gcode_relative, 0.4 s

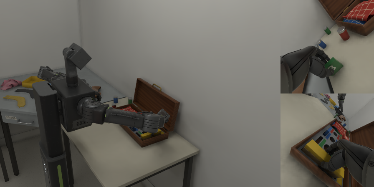R 494 -163 61, 0 0 -100, -2 100 0, 23, tips 13 23 104, 18 59 105, 3 59 105, -11 58 102, -23 57 91. L 393 464 55, 5 0 -100, -100 4 -5, 25, tips 13 -21 104, 18 -59 105, 4 -59 106, -10 -58 102, -23 -60 92. Base. Camera -394 -1358 1048, 50 75 -42, 84 -55 2

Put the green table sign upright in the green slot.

T1 G91 G1 X-0.1 Y-0.4 Z-1.0 A0.0 B0.0 C0.0 S8.5
T2 G91 G1 X0.0 Y0.0 Z0.0 A0.0 B0.0 C0.0 S12.9
T2 M100 (thumb) 0.0 -6.7 -1.6
T2 M100 (index) 0.0 2.8 -0.3
T2 M100 (middle) 0.0 2.7 -0.4
T2 M100 (ring) 0.0 1.2 0.0
T2 M100 (little) -0.1 2.5 0.0
